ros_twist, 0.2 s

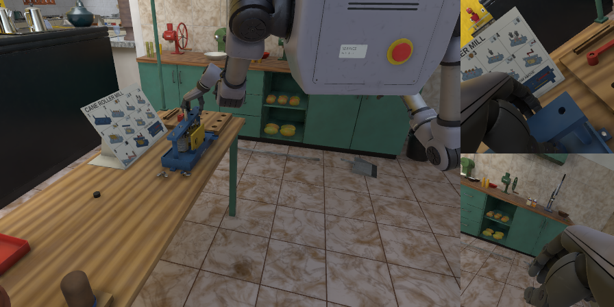R 458 -328 321, 38 15 -92, 87 -41 29, 14, tips 15 32 124, 22 61 125, 5 61 125, -11 40 66, -27 38 60. L 629 445 173, 6 -2 -100, -27 -96 0, 38, tips 15 -21 124, 23 -74 126, 5 -74 126, -13 -74 122, -33 -68 110. Base. Camera -647 264 645, 88 0 -48, 1 -100 1

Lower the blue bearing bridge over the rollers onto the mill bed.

right_twist: {linear: {x: 0.000, y: 0.000, z: 0.000}, angular: {x: 0.00, y: 0.00, z: 0.00}}
right_gripper: {position: 0.014}
right_thumb: {thumb_x: 0.000, thumb_y: 0.000, thumb_z: 0.000}
right_index: {index_x: 0.000, index_y: 0.000, index_z: 0.000}
right_middle: {middle_x: 0.000, middle_y: 0.000, middle_z: 0.000}
right_ring: {ring_x: 0.000, ring_y: 0.000, ring_z: 0.000}
right_little: {little_x: 0.000, little_y: 0.000, little_z: 0.000}
left_twist: {linear: {x: 0.002, y: 0.001, z: -0.023}, angular: {x: 0.03, y: 0.10, z: -0.01}}
left_gripper: {position: 0.023}
left_thumb: {thumb_x: 0.000, thumb_y: 0.000, thumb_z: 0.000}
left_index: {index_x: 0.000, index_y: 0.000, index_z: 0.000}
left_middle: {middle_x: 0.000, middle_y: 0.000, middle_z: 0.000}
left_ring: {ring_x: 0.000, ring_y: 0.000, ring_z: 0.000}
left_little: {little_x: 0.000, little_y: 0.000, little_z: 0.000}
cmd_vel: {linear: {x: 0.000, y: 0.000}, angular: {z: 0.00}}
